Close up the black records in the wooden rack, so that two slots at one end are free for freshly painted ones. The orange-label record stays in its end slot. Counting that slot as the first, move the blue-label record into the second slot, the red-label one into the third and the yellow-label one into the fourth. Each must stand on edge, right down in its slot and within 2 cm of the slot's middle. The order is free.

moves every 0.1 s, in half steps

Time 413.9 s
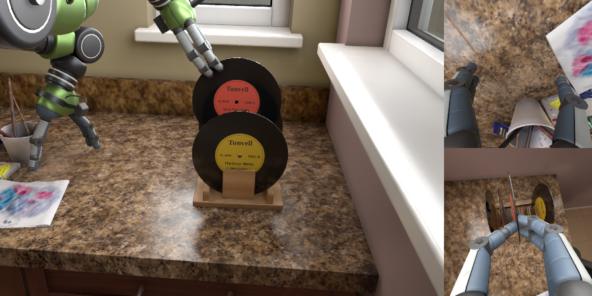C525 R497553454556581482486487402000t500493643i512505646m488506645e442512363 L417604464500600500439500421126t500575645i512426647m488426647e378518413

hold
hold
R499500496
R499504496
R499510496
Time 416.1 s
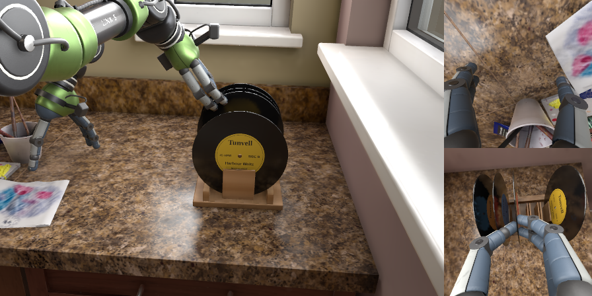C525 R499570454558582498496500400000t500493643i512505645m488506645e443521354 L417604464500600500439500421126t500575645i512426647m488426647e378518413

hold
Rt500515493i500485493m500487494
R498496498t500505498i500495498m500495498
Rt500499500i500501500m500501500
R496492499t500498500i500502500m500502500
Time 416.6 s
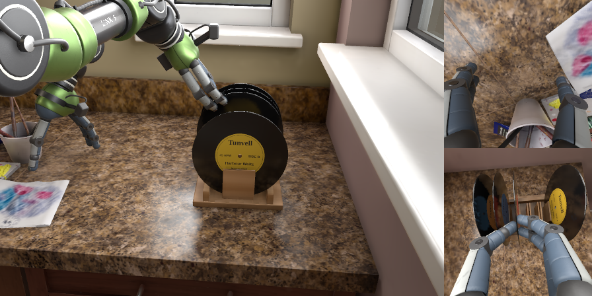C525 R499570454558582498496500400000t500491644i512506646m488506645e442521354 L417604464500600500439500421126t500575645i512426647m488426647e378518413

R487480496t500498500i500503500m500503500
R476466495
R471460487
R473460475i500503500m500502500
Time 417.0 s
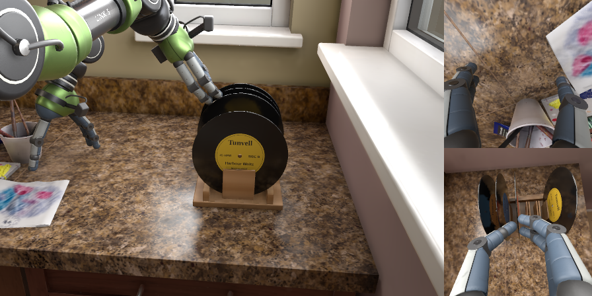C525 R497566454558582498496500400002t500489644i512509646m488509645e441522353 L417604464500600500439500421126t500575645i512426647m488426647e378518413

R478470449t500498500i500503500m500503500
R485480424t500498501m500503501
R491492402t500497501i500502501
R497498394m500502501
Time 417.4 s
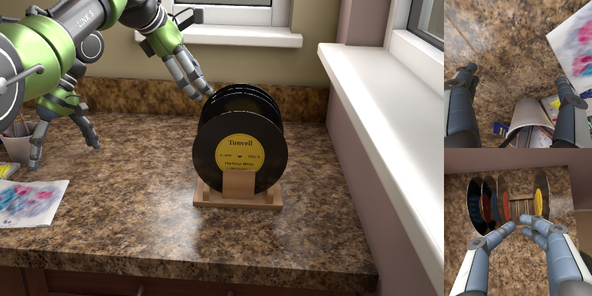C525 R493561443558582498496500400007t500487645i512512646m488512646e438530343 L417604464500600500439500421126t500575645i512426647m488426647e378518413

R502506410
R505510436i500501500
R505510464
hold
